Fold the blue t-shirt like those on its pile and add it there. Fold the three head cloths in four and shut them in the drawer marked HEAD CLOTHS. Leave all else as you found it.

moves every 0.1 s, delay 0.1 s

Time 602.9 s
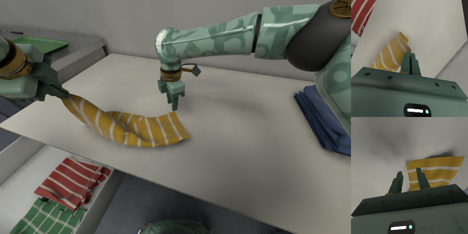C550 R494587337500600500542499409036e554515300 L414558319486590542489456589002e365523254 E500550

R500516500
R500519500
R500517500
R500512499
R500506499
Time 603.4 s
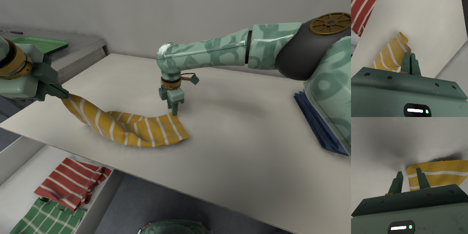C550 R494595338500600499542499409036e553521302 L414558319486590542489456589002e365523254 E500550

hold
R500499500
hold
R500500500
R500504500
R500507499
R500507499
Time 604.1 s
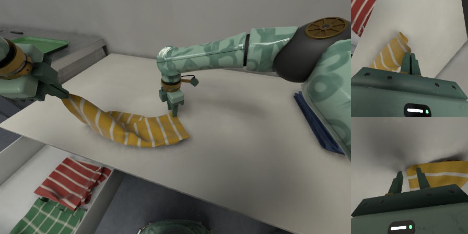C550 R494597338500600499542499409036e553522302 L414558319486590542489456589002e365523254 E500550

R500506499
R500505499
R501503500
R501504500499500500500
R500503499
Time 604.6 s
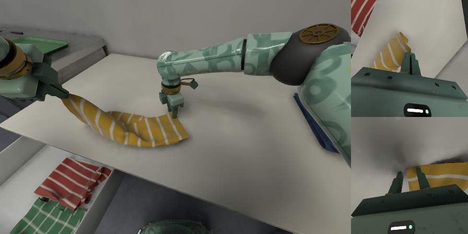C550 R494599338500600499542499409036e553523303 L414558319487590542489456589002e365523254 E500550

hold
hold
R501502499
hold
R500502500
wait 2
R501502499501500500493
hold
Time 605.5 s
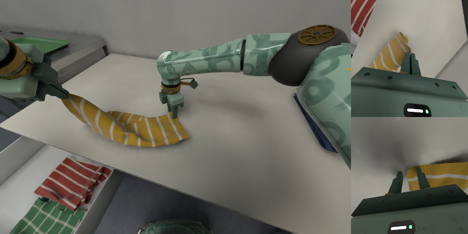C550 R494599338500600498542498409036e553523302 L414558319486590542489456589002e365523254 E500550

R500502500
R500502500500500500493
hold
R500502500500500500493
hold
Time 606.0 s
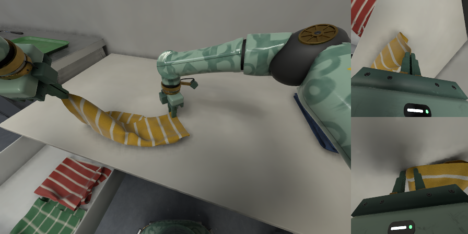C550 R494599338501600499542499409015e553523302 L414558319486590542489456589002e365523254 E500550

R500503500500500500494
hold
R501502500500500500496
hold
R501502499500500500497
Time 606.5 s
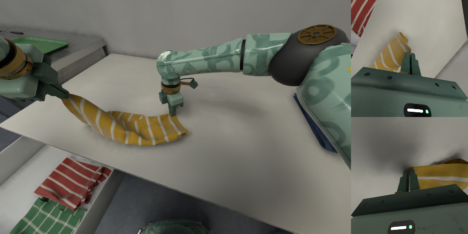C550 R494599338501600499542498409005e553523302 L414558319487590542489456589002e365523254 E500550

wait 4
R500503499500500500504
hold
R501502499
hold
hold
hold
R500497499500501500500
R500490498500503500500
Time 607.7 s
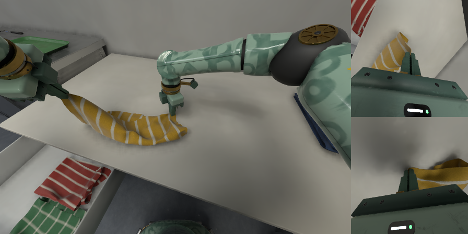C550 R494599338501600499542499409002e553523302 L414558319487590542489456589002e365523254 E500550

R501481497500504500500
R501474496501505500500
R500472496501505500500
R500473496500505501500
R500478497500504500500
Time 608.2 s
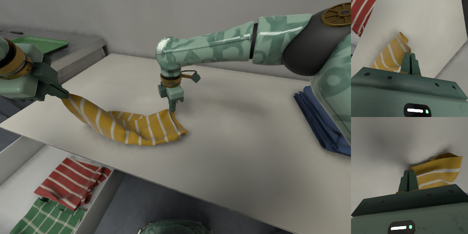C550 R494588336500600500534500406002e555515300 L414558319487590542489456589002e365523254 E500550

R501484498500503500500
R500491498500502500500
hold
hold
hold
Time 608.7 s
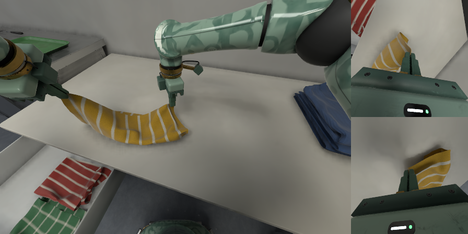C550 R494582335500600500530500405002e555512299 L414558319486590542489456589002e365523254 E500550

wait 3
R505493498501501500500 L503498499
R510486495502502500500e511484494 L506495499
R515478492504503501500 L510491499500501499500
R519473489505503501500 L512489498
R522470488505503501500 L514488497500501499500
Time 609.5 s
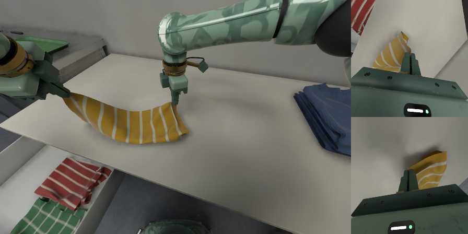C550 R499576333499600505527505404002e563504296 L417556319488590542490457589002e367521256 E500550

R522470488505504500500 L514487497500502499500
R522470488505504500500 L514486497
R521470488505504500500 L513486496501501499500
R522470488505504501500 L514485496501501498500
R522470487506504501500 L514484496
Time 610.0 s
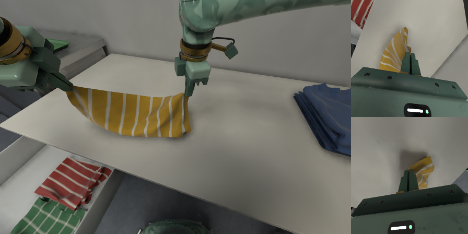C550 R510560327498599515521515403002e577493286 L424549318490590543491456589002e369516259 E500550

R522470487506504500500e525487479 L514483496500502499500
R522470487505504500500e523492482 L514482495500502499500
R522471487505504500500e526497484 L514482494500502499500
R522470487505504501500e526501486 L515480494500503499500
R522470487505504501500e525504487 L515480493501503499500
